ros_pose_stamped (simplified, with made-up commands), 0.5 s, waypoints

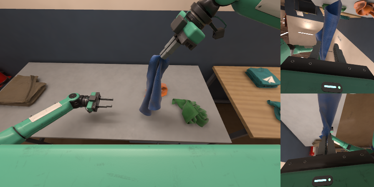R 464 -87 1310, -2 53 -85, -99 -13 -6, 4. L 453 180 989, -1 -100 -8, 100 -1 -1, 36. Base. Head 0 54. Camera 128 1 1539, 58 0 -81, 0 -100 0
right_pose: {position: {x: 0.4641, y: -0.0870, z: 1.3105}, orientation: {x: -0.728, y: 0.629, z: 0.185, w: 0.203}}
right_gripper: {position: 0.0039}
left_pose: {position: {x: 0.4532, y: 0.1804, z: 0.9887}, orientation: {x: 0.519, y: 0.520, z: -0.484, w: 0.475}}
left_gripper: {position: 0.0365}
base: {forward: 0.0000, left: 0.0000, turn_left: 0.000}
head: {pan: 0.000, tilt: 0.948}

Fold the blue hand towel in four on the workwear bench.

right_pose: {position: {x: 0.4638, y: -0.0891, z: 1.3202}, orientation: {x: -0.806, y: 0.542, z: 0.140, w: 0.191}}
right_gripper: {position: 0.0057}
left_pose: {position: {x: 0.4530, y: 0.1810, z: 0.9886}, orientation: {x: 0.519, y: 0.520, z: -0.484, w: 0.475}}
base: {forward: -0.0001, left: -0.0002, turn_left: 0.000}
